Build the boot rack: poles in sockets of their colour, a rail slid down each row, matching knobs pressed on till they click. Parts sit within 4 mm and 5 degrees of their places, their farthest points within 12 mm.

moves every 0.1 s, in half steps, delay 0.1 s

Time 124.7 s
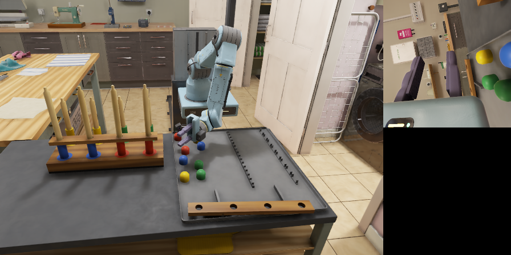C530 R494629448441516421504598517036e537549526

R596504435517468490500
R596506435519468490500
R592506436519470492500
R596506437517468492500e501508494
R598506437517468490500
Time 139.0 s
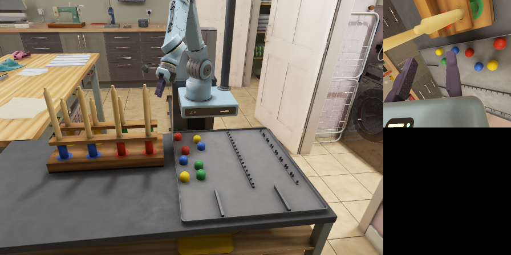C530 R470599486471586457506546588047e490511573

R534536450538512502500
R533542445536512502500
R533548437536510504500
R534552430536508506500
R539554424533504508500
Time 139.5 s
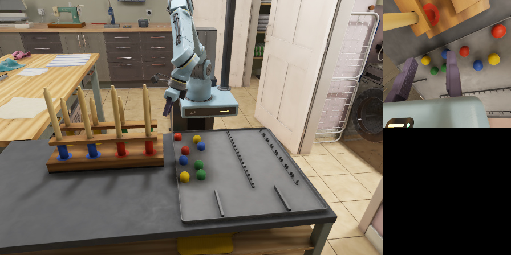C530 R479610471466594492515514598047e490528543

R540556420527498509500
R538554418516492514500
R536554414506486519500
R536556414499480522500
R532560419495480522500
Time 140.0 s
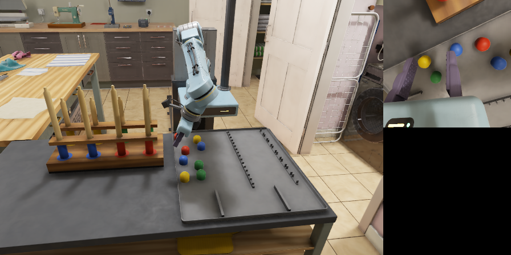C530 R490625448454589506509498600047e504555519

R524562436494484517500
R513560461497492510500
R502540486
R498518498500500500500
hold
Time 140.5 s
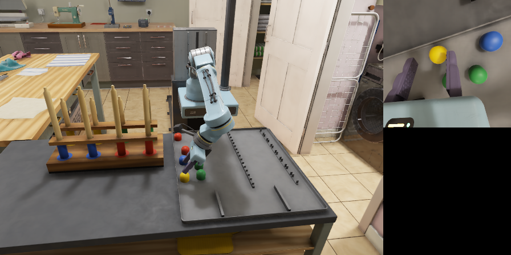C530 R494640436445584500500500600047e511569512

hold
hold
hold
R500516498
R500534498
R500542496
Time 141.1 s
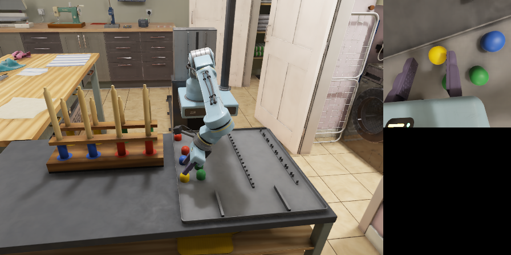C530 R494642436445584500500500600047e511571511

R500538496
R501530494
R501526494
hold
R500504500
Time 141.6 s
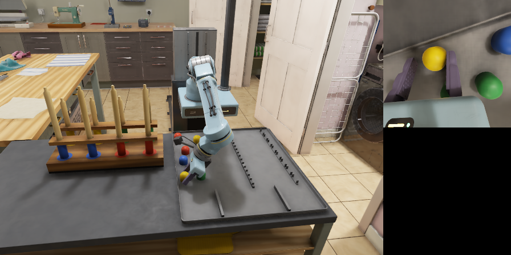C530 R494650435445584500500500600047e512577509

hold
R500500500500500500460
R500500500500500500460
R500500500500500500460
R500500500500500500465
